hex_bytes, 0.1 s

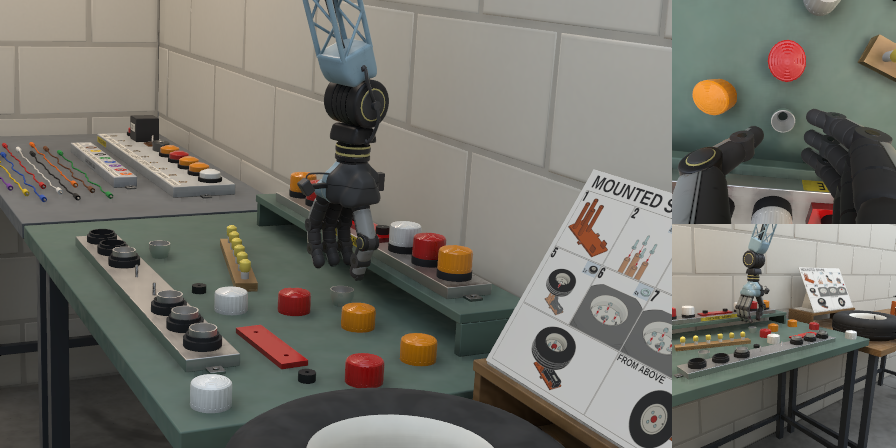R 41 517 1845, -2 100 2, -51 -3 86, 54, tips 0 -40 176, 30 37 178, 0 38 178, -30 37 178. Camera 1448, 1 24 97, 100 -5 0

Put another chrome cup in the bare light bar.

81080087E800800800A43800800800800800800800800800800800800
